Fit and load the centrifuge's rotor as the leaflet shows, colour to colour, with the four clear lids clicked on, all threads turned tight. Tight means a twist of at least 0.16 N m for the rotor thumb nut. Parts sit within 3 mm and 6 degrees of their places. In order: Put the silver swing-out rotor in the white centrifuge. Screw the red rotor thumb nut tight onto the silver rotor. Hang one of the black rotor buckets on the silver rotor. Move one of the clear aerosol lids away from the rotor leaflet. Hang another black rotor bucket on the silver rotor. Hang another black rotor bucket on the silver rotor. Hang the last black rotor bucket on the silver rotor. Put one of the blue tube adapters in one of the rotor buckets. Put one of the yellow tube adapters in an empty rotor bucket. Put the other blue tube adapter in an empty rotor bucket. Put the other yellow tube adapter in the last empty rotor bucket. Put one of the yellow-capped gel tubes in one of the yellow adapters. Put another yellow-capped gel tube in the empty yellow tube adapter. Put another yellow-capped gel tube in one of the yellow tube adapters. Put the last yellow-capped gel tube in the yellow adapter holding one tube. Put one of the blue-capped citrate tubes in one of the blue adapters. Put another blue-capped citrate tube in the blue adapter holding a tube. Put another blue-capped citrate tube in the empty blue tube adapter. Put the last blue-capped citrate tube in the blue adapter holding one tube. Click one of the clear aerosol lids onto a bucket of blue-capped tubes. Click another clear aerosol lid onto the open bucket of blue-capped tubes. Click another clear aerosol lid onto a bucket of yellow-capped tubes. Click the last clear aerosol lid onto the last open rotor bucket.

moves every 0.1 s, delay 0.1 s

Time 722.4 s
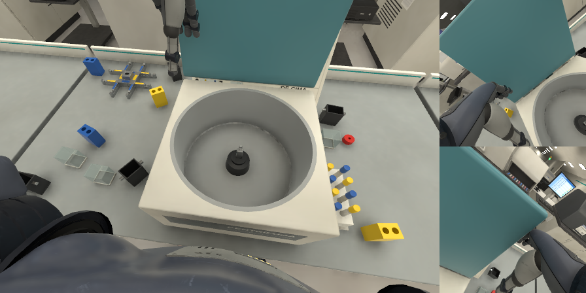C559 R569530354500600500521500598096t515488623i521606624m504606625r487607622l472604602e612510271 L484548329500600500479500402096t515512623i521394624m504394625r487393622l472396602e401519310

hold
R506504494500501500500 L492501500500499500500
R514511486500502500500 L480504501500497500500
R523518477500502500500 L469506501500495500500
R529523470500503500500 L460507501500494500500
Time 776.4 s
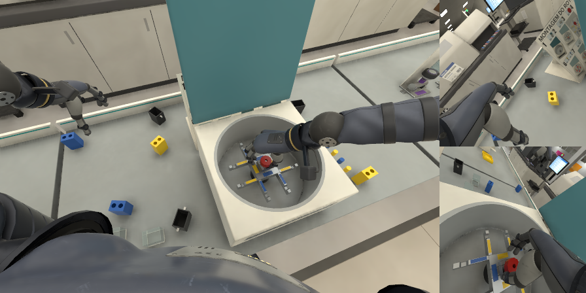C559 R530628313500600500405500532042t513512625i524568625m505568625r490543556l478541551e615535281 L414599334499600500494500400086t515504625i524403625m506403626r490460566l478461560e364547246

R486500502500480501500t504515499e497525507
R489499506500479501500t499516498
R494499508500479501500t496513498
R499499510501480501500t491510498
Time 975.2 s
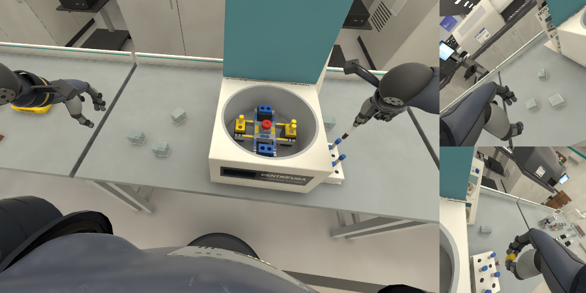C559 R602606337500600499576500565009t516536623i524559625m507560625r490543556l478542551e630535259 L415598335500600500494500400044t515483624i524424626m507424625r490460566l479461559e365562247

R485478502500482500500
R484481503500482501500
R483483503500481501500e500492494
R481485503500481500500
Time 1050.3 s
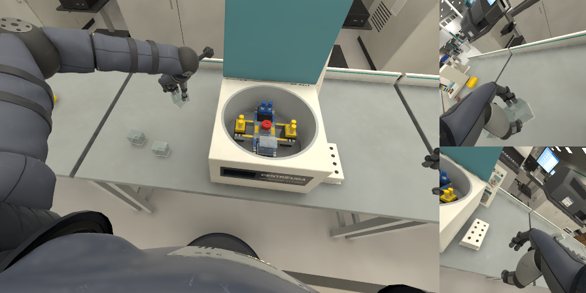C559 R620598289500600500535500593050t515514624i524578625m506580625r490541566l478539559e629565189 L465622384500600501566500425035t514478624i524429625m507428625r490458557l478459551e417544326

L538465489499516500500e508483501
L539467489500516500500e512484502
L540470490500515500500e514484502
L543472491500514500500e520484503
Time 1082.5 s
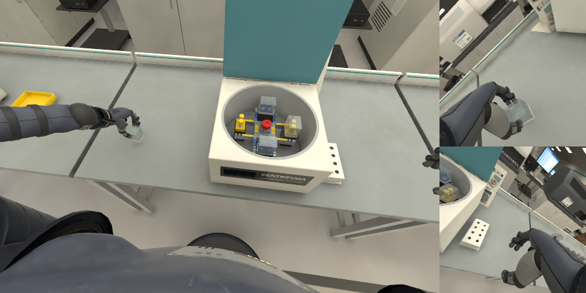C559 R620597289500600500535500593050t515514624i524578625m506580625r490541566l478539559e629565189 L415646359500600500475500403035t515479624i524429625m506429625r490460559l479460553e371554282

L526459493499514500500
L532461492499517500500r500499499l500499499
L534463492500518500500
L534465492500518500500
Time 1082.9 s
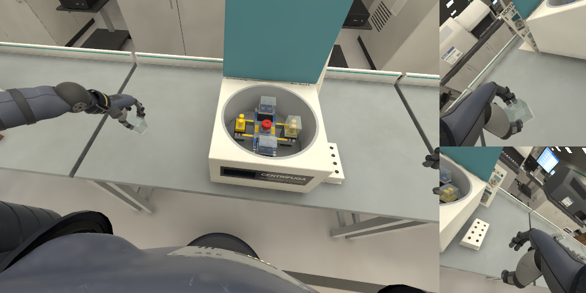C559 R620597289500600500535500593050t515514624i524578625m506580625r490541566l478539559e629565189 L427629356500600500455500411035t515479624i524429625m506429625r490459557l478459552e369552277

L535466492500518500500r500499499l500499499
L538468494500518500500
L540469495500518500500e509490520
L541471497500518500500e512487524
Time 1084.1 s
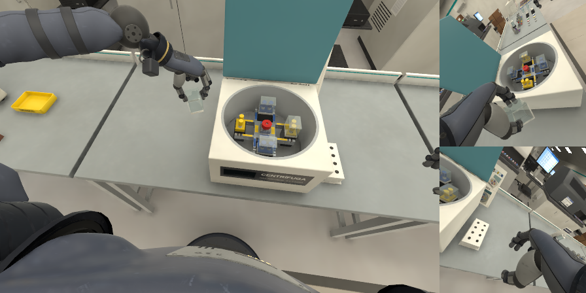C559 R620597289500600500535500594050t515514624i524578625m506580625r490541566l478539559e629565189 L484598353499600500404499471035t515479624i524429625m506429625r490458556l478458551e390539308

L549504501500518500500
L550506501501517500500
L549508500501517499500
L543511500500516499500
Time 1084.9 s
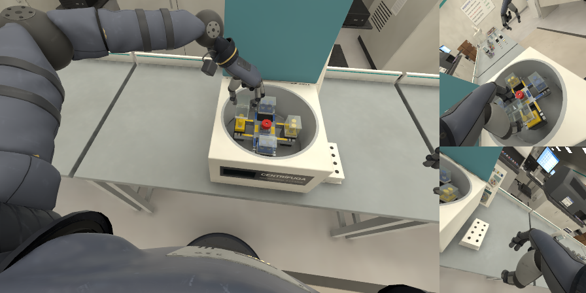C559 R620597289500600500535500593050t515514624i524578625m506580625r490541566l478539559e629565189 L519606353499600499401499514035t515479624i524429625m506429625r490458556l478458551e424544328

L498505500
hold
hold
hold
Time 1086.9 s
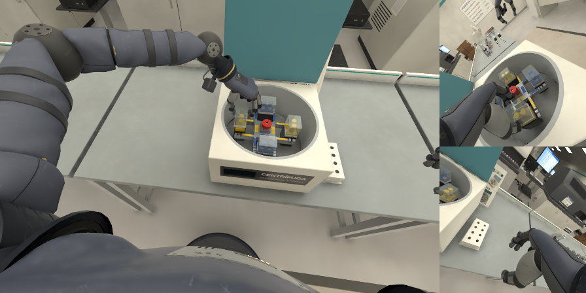C559 R620597289500600500535500594050t515514624i524578625m506580625r490541566l478539559e629565189 L518616353500600500401500514035t515479624i524429625m506429625r490458556l478458551e424551328

L500506500
L500506500
L500505500
L500505500
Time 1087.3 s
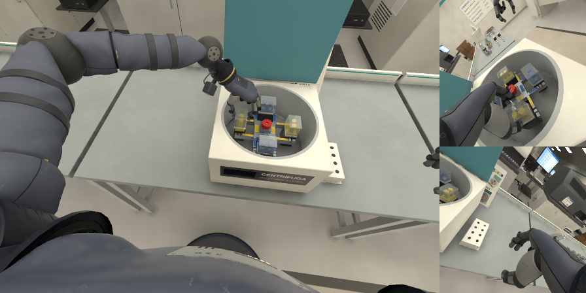C559 R620597289500600500535500593050t515514624i524578625m506580625r490541566l478539559e629565189 L519619353500600500401500514035t515479624i524429625m506429625r490458556l478458551e425552328

L500505500
L500506499t501479495m500509498r499499499
L500506500e501500500
L500505500
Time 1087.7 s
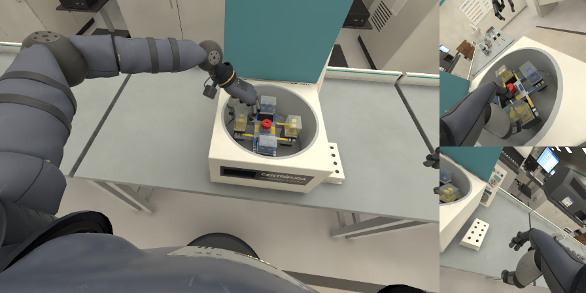C559 R620597289500600500535500594050t515514624i524578625m506580625r490541566l478539559e629565189 L519621353500600500401500514035t515479624i524429625m506429625r490457556l478458551e425554328

L499504500
hold
L499502500
hold
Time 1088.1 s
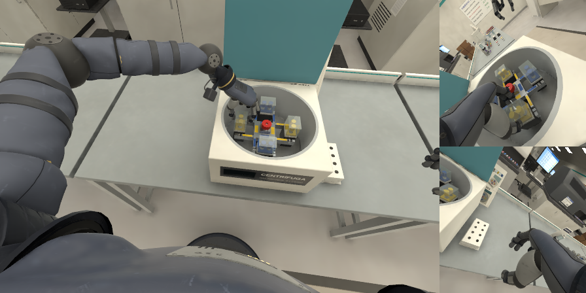C559 R620598289500600500535500594050t515514624i524578625m506580625r490541566l478539559e629565189 L519623353500600500401500514035t515479624i524429625m506429625r489457556l478458551e425555329

hold
hold
hold
hold
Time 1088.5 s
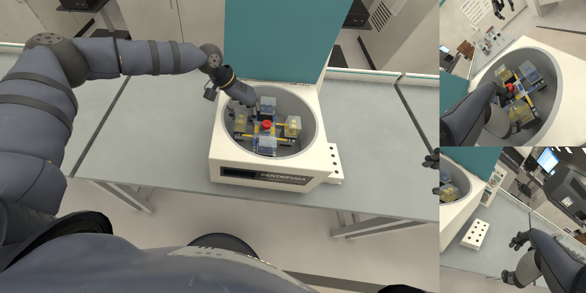C559 R620598289500600500535500593050t515514624i524578625m506580625r490541566l478539559e629565189 L519623353500600500401500514035t515479624i524429625m506429625r489457556l478458551e425555329

Lt503478495i498512497m500510497
L499504500t504471491i498516495m500514495
L499507500t504470491
L499509500
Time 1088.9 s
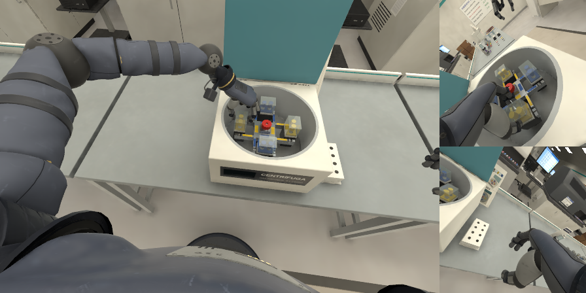C559 R620598289500600500535500593050t515514624i524578625m506580625r490541566l478539559e629565189 L519623353500600500401500514034t515479624i524430625m507429625r489457556l478458551e425555329

L499512500
L499514500
L498515500
L498515500
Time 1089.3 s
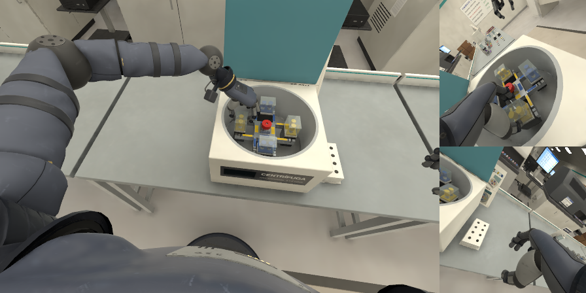C558 R620598290500600500535500594050t515514624i524578625m506580625r490541566l478539559e629565190 L519624354501600500401500514034t515479624i524430625m507430624r489457556l478458551e426556329

L498516500
hold
L498516500
hold
hold
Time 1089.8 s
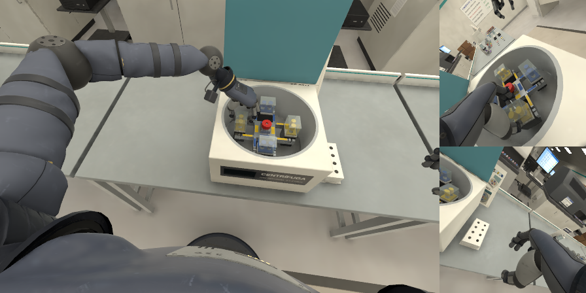C558 R620598290500600500535500594050t515514624i524578625m506580625r490541566l478539559e629565190 L519624354501600501401501514034t515479624i524431624m507430624r489457556l478458551e426556329

L498506500t502479495i499509498m499509498
L498498500t500495500i500502500m500502500
L499496500t500501500i500499500m500499500
L498494500t500502500i500498500m500498500
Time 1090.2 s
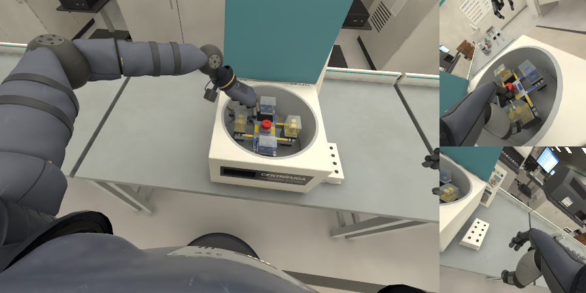C559 R620598289500600500536500593050t515514624i524578625m506580625r490541566l478539559e629565189 L519623353500600500401500514035t515480624i524430625m507429625r489457556l478458551e425555328

L498487500t500503500i500497500m500497500
L501478500t500505500i500495500m500495500r500501501l500500501
L508469503t500510500i500488500m500489500r500502504l500502503
L515463508m500490501l501502505e513480503
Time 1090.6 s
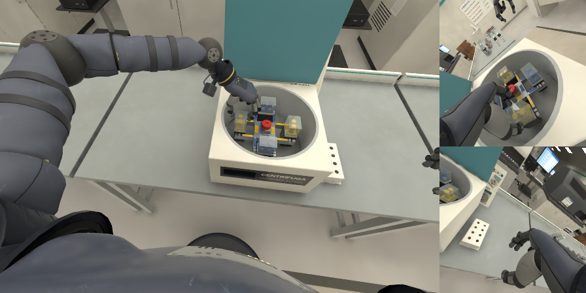C559 R620597289500600500535500594050t515514624i524578625m506580625r490541566l478539559e629565189 L519618353500600500401500514043t515484625i524426625m507426625r490457556l478458551e425553328

L520460515r500501507l501503504e521478504
L522460520i500497500m499497500l501501504
L521467526501501500500l501501504
L517476530r500500502l500500503
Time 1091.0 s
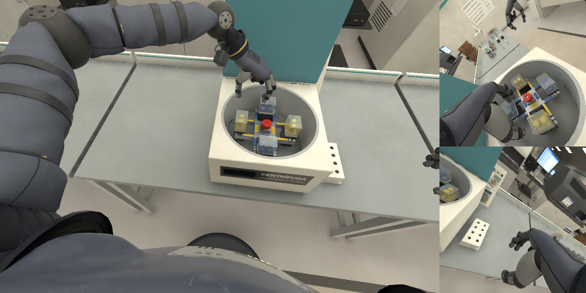C559 R620597289500600500535500593050t515514624i524578625m506580625r490541566l478539559e629565189 L528598360500600500401500515062t515492624i524415625m507415625r490459563l478461557e437544330

L513487527r500500502l500500502
L510495520500499500500
L506500510
L502502503l501500500
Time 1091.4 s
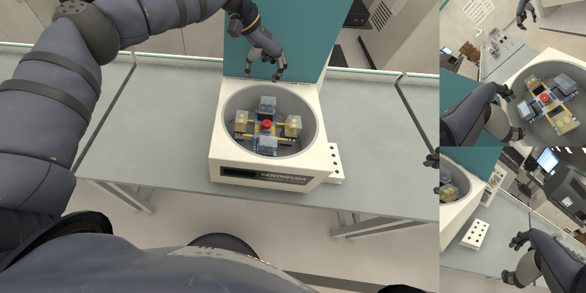C559 R620597289500600500535500594050t515514624i524578625m506580625r490541566l478539559e629565189 L533593370500600500401500515063t515492624i524415625m506415625r490459565l478461559e445544331

hold
hold
hold
hold
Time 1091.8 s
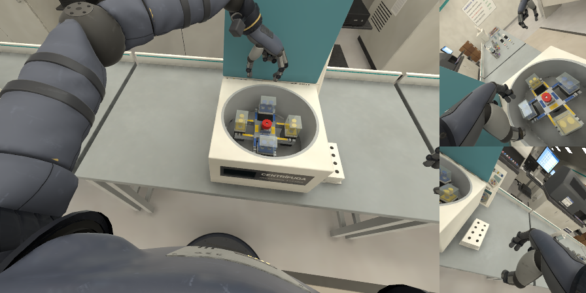C559 R620597289500600500535500594050t515514624i524578625m506580625r490541566l478539559e629565189 L533594371500600500401500514063t515492624i524415625m506415625r490459566l479461559e447545331

hold
hold
hold
hold
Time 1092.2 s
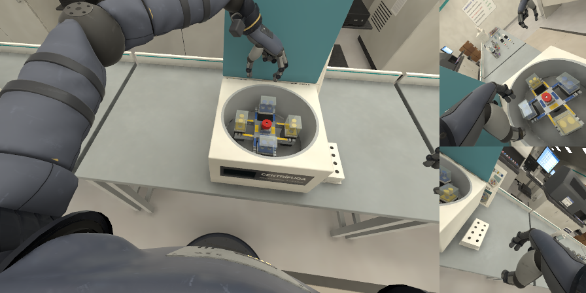C559 R620597289500600500535500594050t515514624i524578625m506580625r490541566l478539559e629565189 L533594371500600500401500514063t515492624i524415625m506415625r490459566l479461559e446545331

hold
hold
hold
hold
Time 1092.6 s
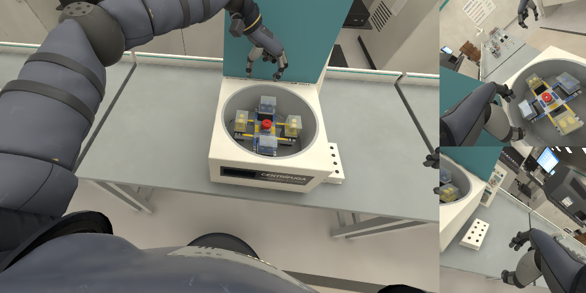C559 R620597289500600500535500593050t515514624i524578625m506580625r490541566l478539559e629565189 L533594371500600500401500514063t515492624i524415625m506415625r490459566l479461559e446545331

hold
hold
hold
hold
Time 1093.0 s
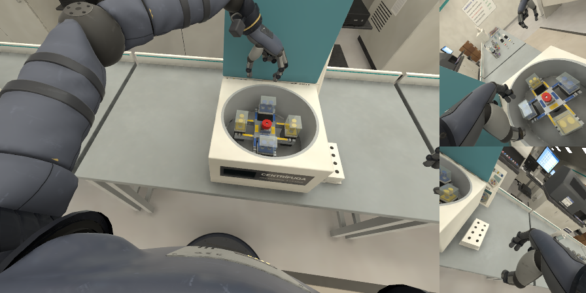C559 R620597289500600500535500593050t515514624i524578625m506580625r490541566l478539559e629565189 L533594371500600500401500514063t515492624i524415625m506415625r490459566l479461559e446545331

done
